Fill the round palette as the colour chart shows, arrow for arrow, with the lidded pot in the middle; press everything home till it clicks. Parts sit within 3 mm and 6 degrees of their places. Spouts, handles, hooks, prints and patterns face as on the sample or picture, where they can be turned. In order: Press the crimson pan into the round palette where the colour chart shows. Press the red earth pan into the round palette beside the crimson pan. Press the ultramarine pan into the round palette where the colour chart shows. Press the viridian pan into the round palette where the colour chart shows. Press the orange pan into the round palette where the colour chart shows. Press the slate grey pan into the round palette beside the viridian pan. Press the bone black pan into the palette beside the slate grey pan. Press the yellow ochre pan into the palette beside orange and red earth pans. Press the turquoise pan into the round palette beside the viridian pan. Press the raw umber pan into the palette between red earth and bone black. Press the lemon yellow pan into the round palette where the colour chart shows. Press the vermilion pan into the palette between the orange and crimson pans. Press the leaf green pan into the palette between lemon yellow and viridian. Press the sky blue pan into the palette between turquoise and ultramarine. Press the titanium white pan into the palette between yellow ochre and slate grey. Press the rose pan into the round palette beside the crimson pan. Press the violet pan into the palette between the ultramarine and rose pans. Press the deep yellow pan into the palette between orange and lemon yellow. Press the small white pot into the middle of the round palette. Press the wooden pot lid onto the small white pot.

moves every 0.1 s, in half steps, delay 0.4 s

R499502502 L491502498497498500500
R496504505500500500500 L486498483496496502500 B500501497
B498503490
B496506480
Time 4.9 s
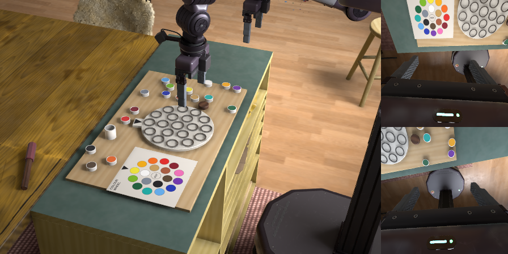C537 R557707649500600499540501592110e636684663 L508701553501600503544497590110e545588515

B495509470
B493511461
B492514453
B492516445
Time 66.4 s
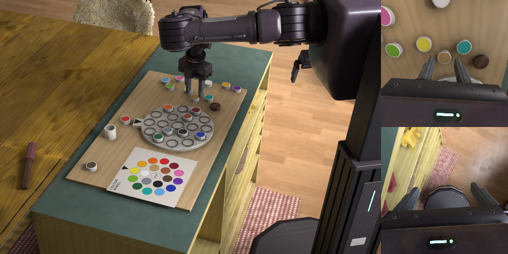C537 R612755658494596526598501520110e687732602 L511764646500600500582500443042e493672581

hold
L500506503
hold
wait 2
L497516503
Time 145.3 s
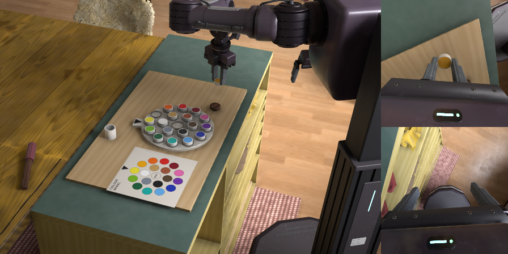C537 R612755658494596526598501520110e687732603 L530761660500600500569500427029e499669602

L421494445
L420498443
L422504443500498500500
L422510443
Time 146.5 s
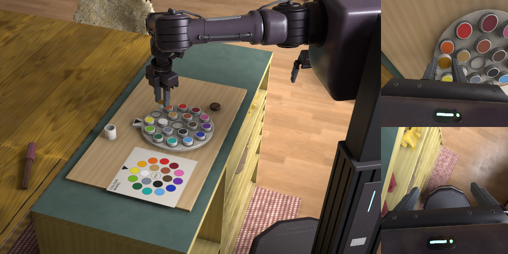C537 R612755658494596526598501520110e687732602 L482759622500600500571500429030e492660559

hold
hold
L496510502
L496516502498500499500
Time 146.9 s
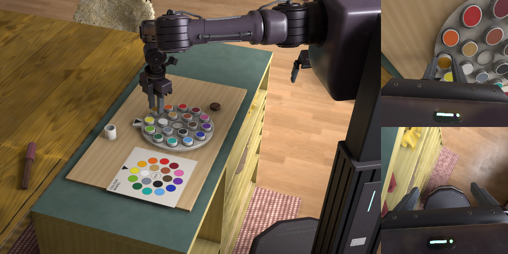C537 R612755658494596526598501520110e687732602 L478763619500600500571500429030e492660558

L497518503
L497518503
L497520503
L496524502
L496528502
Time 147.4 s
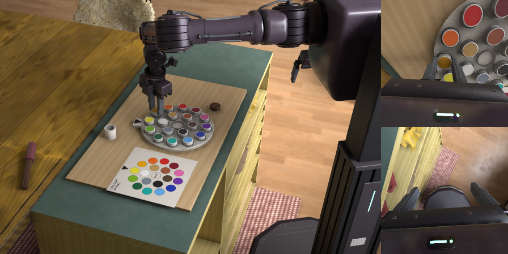C537 R612755658494596526598501520110e687732602 L478765619500600500571500429030e491660560

hold
L496520502
L497512500500500500512
L497508500
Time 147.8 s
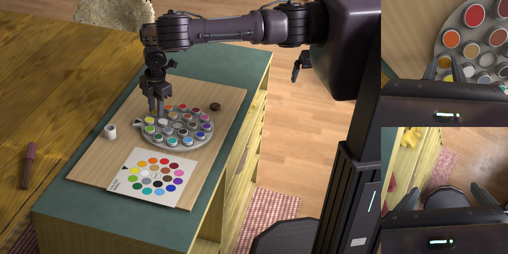C537 R613755658493596527598501520110e687732603 L478766619500600500571500429030e491661561

L496506502
hold
L499504502
hold
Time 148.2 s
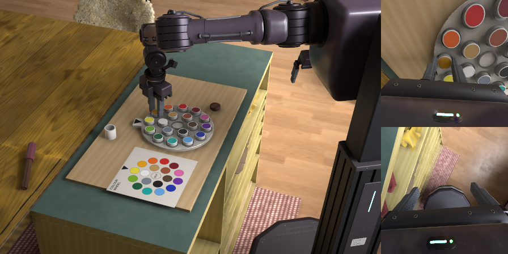C537 R612755658494596526598501520110e686732603 L478766619500600500571500429030e491661560

hold
hold
hold
L496490502
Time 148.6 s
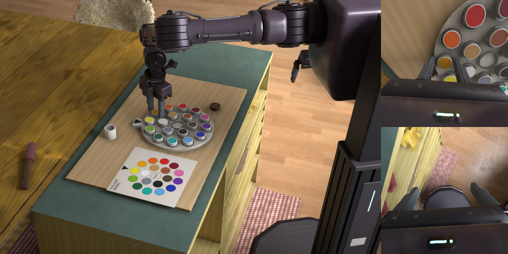C537 R612755658494596526598501520110e687732602 L478766619500600500571500429042e491661560

L493478499498498499504
L481476489500494500500
L464482478500488500500
L443488465500486500500e506490455
L426492454498484499500e509490455
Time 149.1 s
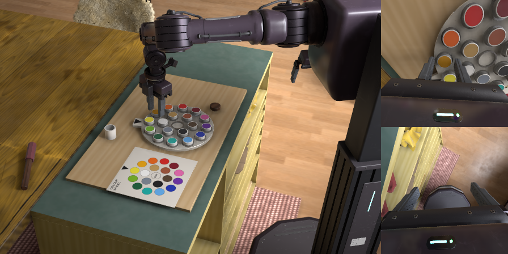C537 R612755658494596526598501520110e687732602 L478764619500600500571500429042e492660559

Re516500490 L423496449498484499500e509490458
L423498449500486500500
L424500450500486500500
L424504450500484500500
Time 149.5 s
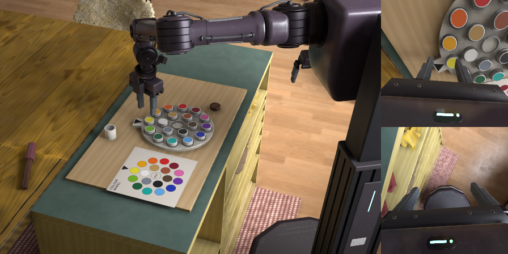C537 R612755658494596526598501520110e687733603 L467759610500600500578500437046e493659554

L434504458500484500500
L447506466500486500500
L463506479500490500500
L476506488499494502500
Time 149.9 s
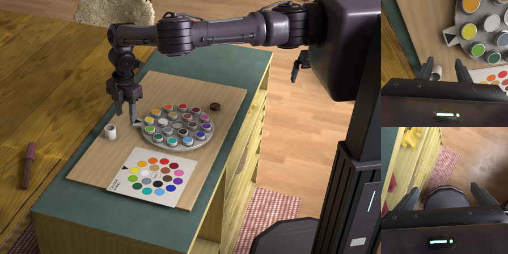C537 R612755658494596526598501520110e687732603 L453758600500600500584500445046e493658552

L487504497499496502500
hold
hold
L496506502
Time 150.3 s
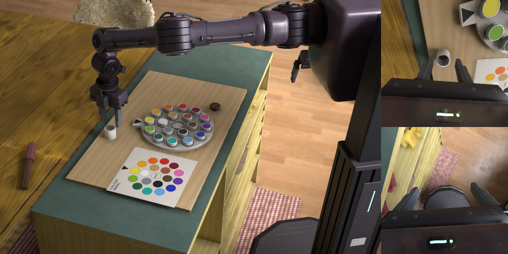C537 R612755658494596526598501520110e687732603 L443758593500600500589500454046e493659554

hold
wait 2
L493506502
hold
hold
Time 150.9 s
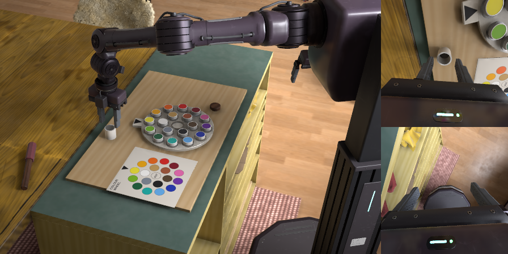C537 R612755658494596526598501520110e687732603 L443758592499600500589501455046e493659554

hold
L496516499
L496528499
L496532502
L496530502
L496524502
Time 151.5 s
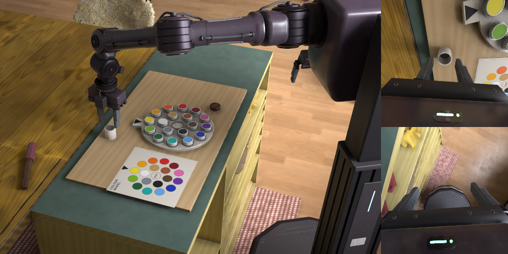C537 R612755658494596526598501520110e687732603 L442758592499600500589501455046e492659554

L494518501500500497482
L494514501
L496512502500500500500
hold
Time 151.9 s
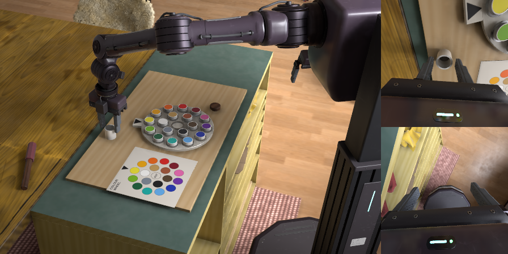C537 R612755658494596526598501520110e687732603 L443764592500600500589500455046e492660556

hold
hold
hold
hold
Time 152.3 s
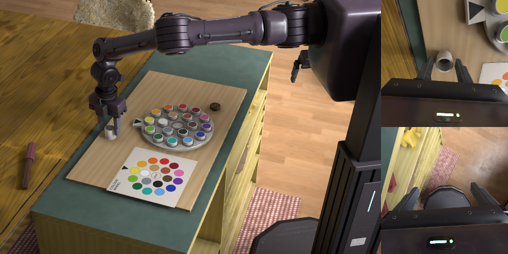C537 R612755658494596526598501520110e687732603 L443766592500600500589500455043e492660557

hold
L496490502500500500490
L500478503
L516474506
L536474509
L559476513e518482432
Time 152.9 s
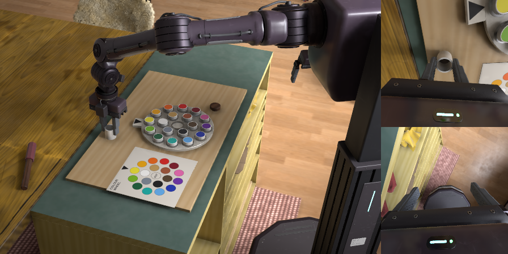C537 R612755658494596526598501520110e687732603 L443766592500600500589500455033e492660557

L578478518e523486428
L587484520
L587488518
L587492520
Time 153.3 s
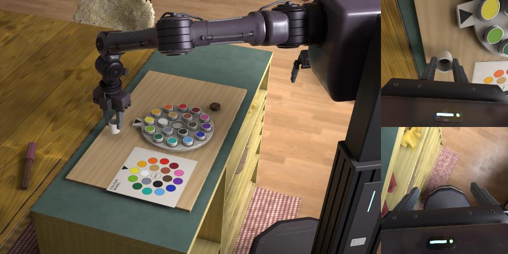C537 R612755658494596526598501520110e687732603 L447759593500600500589500455033e493658551

L588498519
L587506520e513498472
L586512519e510502475
L572520516
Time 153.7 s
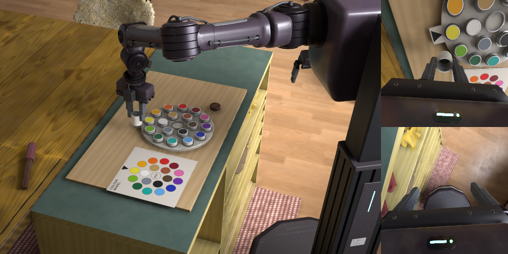C537 R612755658494596526598501520110e687732603 L469754598499600500589501455033e497655540

L557526513
L539530509
L520526507
L507518504
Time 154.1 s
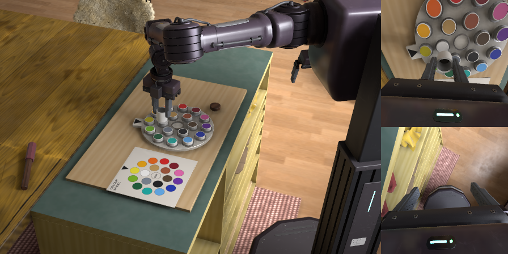C537 R612755658494596526598501520110e687731603 L488755602499600500589501455033e497656539

hold
hold
hold
hold
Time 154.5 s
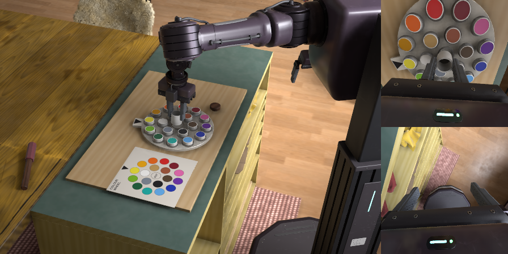C537 R612755658494596526598501520110e687731603 L496760604500600500589500455033e496656542

hold
hold
L497502503
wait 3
L497510500
L497516500
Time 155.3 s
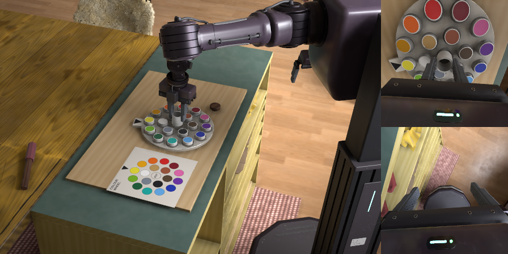C537 R612755658494596526598501520110e687731603 L496760604500600500589500455033e496656542

L499518502
L499518502
L497520500
L497524500
L497528500
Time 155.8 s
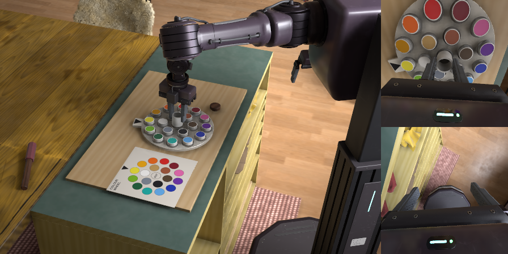C537 R612755658494596526598501520110e687731603 L496761604500600500589500455033e496656543

hold
L497520500
L497512500498500499512
L497508500
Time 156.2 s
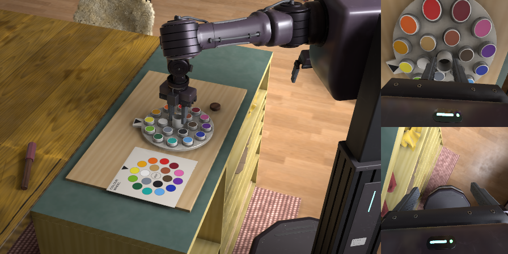C537 R612755658494596526598501520110e687731603 L496762604500600500589501455033e496656543

L497506500
hold
hold
L499504502
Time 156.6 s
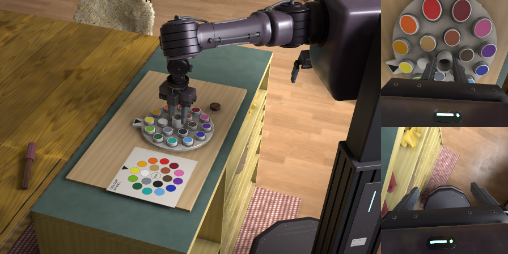C537 R612755658494596526598501520110e687732603 L496762604500600500589500455033e496656543

hold
hold
L496504502
hold
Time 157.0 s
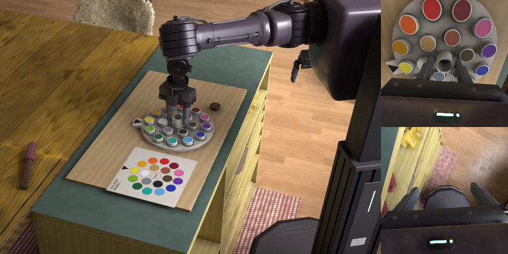C537 R612755658494596526598501520110e687732603 L496763604500600500589500455045e496656543

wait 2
L499490502
L501478506500500500503
L511484522
L525496539
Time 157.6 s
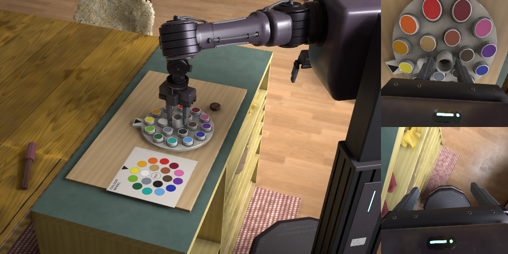C537 R612755658494596526598501520110e687731603 L496763604500600500589500455045e496656543

L540504562
L551510579
L555516584
L554520582
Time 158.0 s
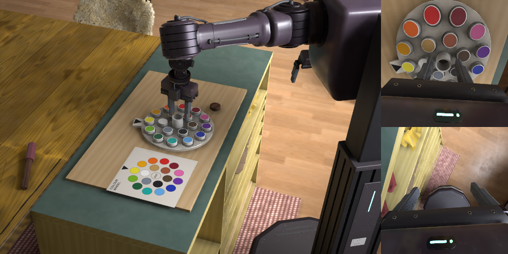C537 R612755658494596526598501520110e687731603 L499759608500600500589500455048e495657545

L549520569
L538518555
L525514536
L512510523
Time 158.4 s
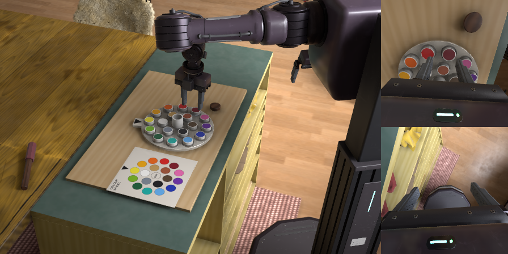C537 R612755658494596526598501520110e687731603 L510760623500600500589500455048e492660559

L504506511
hold
hold
L523504498
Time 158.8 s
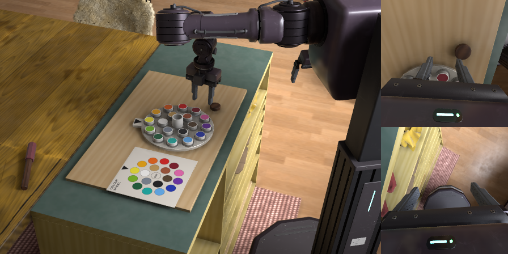C537 R612755658494596526598501520110e687731603 L518763634500600500589500455048e491664575

L545504493
L546504492
L535504495
L517506498
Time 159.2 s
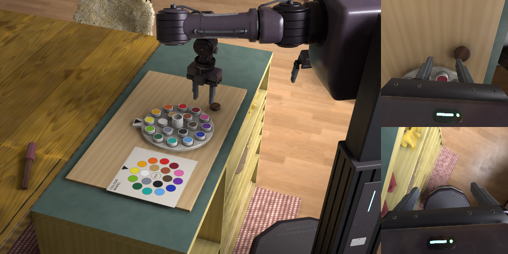C537 R612755658494596526598501520110e687731603 L520763634500600500589500455048e491664576

hold
hold
hold
L499516502
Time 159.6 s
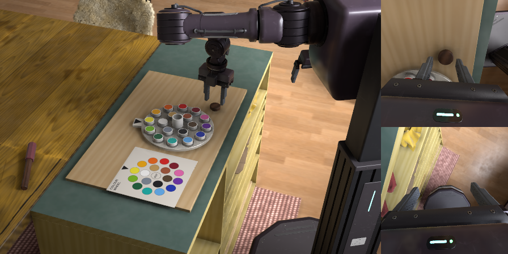C537 R612755658494596526598501520110e687731603 L528763633500600500589500455048e491665578

L499526502
L499526502e501498508
L499520502500500500481
L497514503
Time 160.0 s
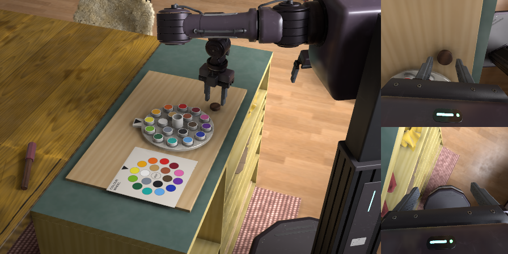C537 R612755658494596526598501520110e687731603 L528764633500600500589500455048e491665578

L497510500
hold
L499506502
L497506503
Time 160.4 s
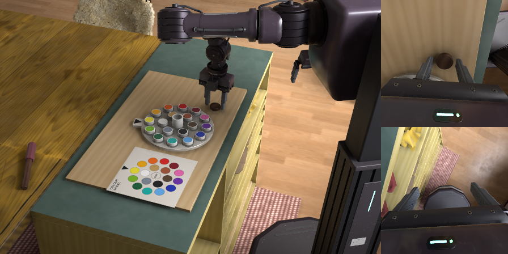C537 R612755658494596526598501520110e687732603 L528768633500600500589500455048e492665580

L497506503498500499492
hold
L497506503500500500504
hold
hold
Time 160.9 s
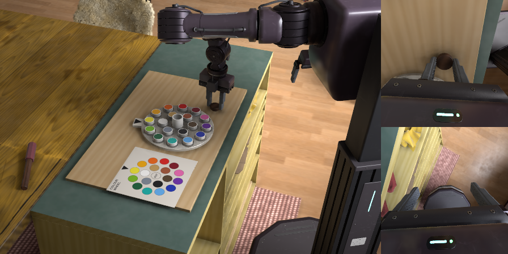C537 R612755658494596526598501520110e687732603 L528768633500600500589500455034e492666580

L497492500
L494478498
L482470490
L468468476
L450468461
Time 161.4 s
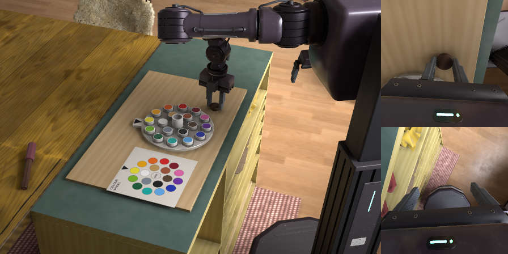C537 R612755658494596526598501520110e687732603 L528768633500600500589500455033e492666580

L437472448
L431476442
L430478444
L431484445
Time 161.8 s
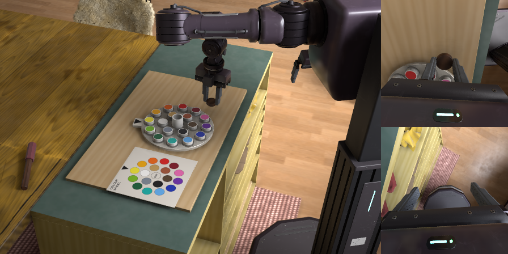C537 R612755658494596526598501520110e687732603 L524760629500600500589500455034e491663573

L434490445
L442498451e523492428
L453504463
L467508477
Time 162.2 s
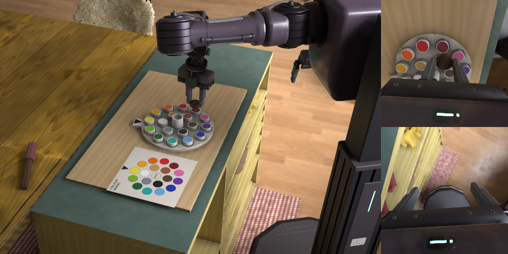C537 R612755658494596526598501520110e687732603 L509754615500600500589500455034e493659554

L480512486
L488512495
hold
hold
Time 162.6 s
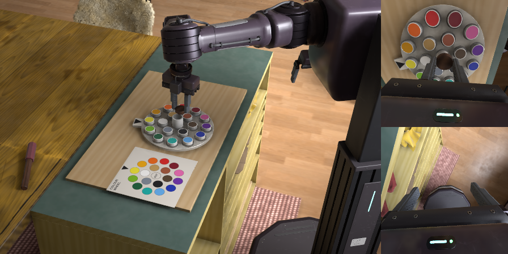C537 R612755658494596526598501520110e687732603 L497753605500600500589500454034e497656540

hold
L499508502
L500514500
L497518500
L496520502
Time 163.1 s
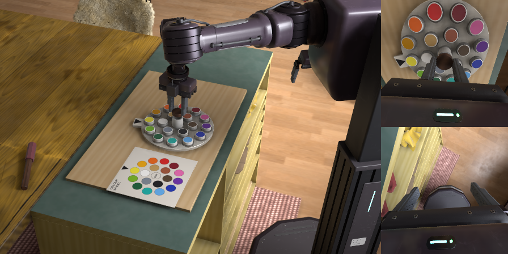C537 R612755658494596526598501520110e687732603 L496754604500600500589500455034e497656540

L497524503
L499524502
L499524502
L499526502500500497500
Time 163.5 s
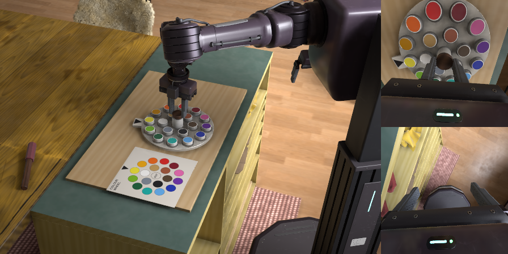C537 R612755658494596526598501520110e687732603 L496756604500600500589500455034e497656540

L499518502
L499510502500500497513
L499506502
L499504502
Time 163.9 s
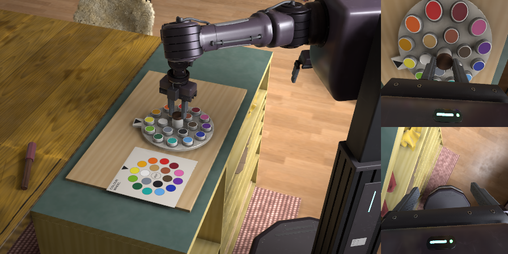C537 R612755658494596526598501520110e687732603 L496757604499600500589501455034e496656541

hold
hold
hold
hold
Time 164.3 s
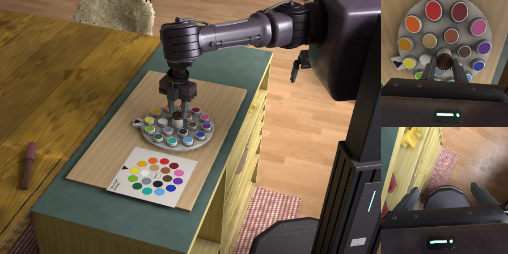C537 R612755658494596526598501520110e687732603 L496757604500600500589500455041e497656541

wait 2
L497480500
L497456495500500500540
L499440473500500500540
L499434448498500499540e545464421
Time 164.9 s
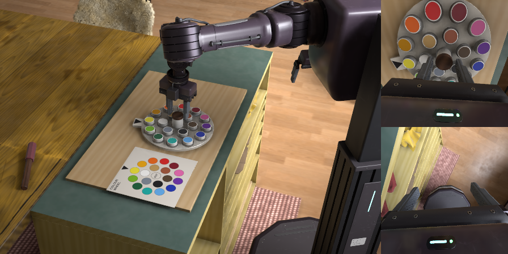C537 R612755658494596526598501520110e687732603 L497757604500600500589500455047e497656541

L499436432498500499540e558438418
L499442429498500499540e568424421
L498460446500500500540e564428442
L497478469500500500526e549448463
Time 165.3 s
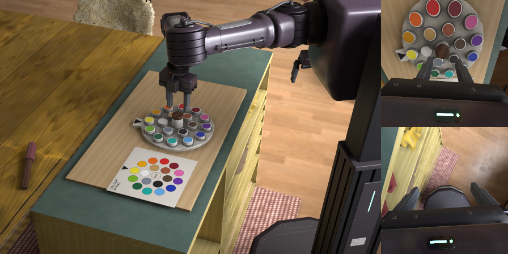C537 R612755658494596526598501520110e687732603 L497744597500600500589500455054e502652531

L496492489e532472477
L496502499
hold
hold
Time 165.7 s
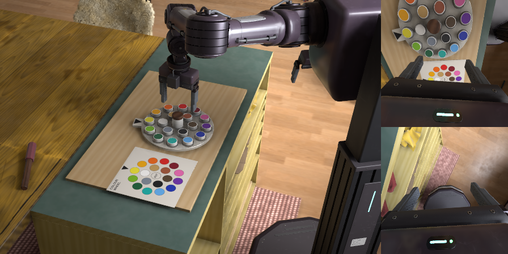C537 R612755658494596526598501520110e687732603 L498734585500600500589500455105e512639522

hold
hold
hold
hold
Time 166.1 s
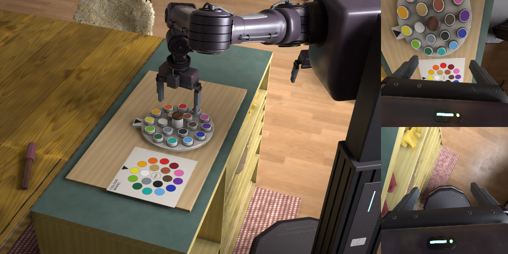C537 R612755658494596526598501520110e687732603 L497734585500600500589500455110e512638522

hold
hold
hold
hold
